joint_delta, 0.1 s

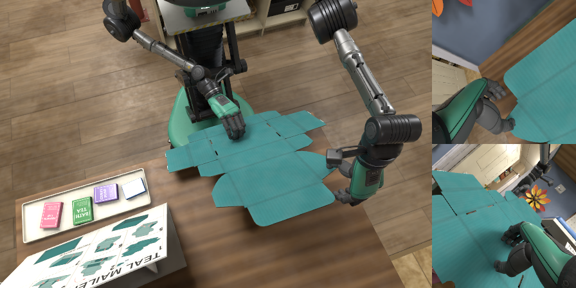R joints -20 14 -36 116 -59 -28 46, 385 -22 818, 62 0 -79, 73 38 57, 46, tips 14 17 124, 21 77 125, 4 77 125, -12 78 122, -27 80 110. L joints 74 5 -33 40 29 -88 16, 657 132 993, -34 0 -94, -94 1 34, 55, tips 15 -12 124, 21 -82 125, 4 -82 125, -12 -83 122, -27 -85 109. Torso joints 305. Base. Camera 700 -198 1598, -35 12 -93, 32 95 1

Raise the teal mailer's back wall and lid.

R507494505485495506508498t503502500i500499500m500500501r500500500l500500500 L506496500484500506496501t500500500i500500500m500500500r500500500l500500500 B500500500
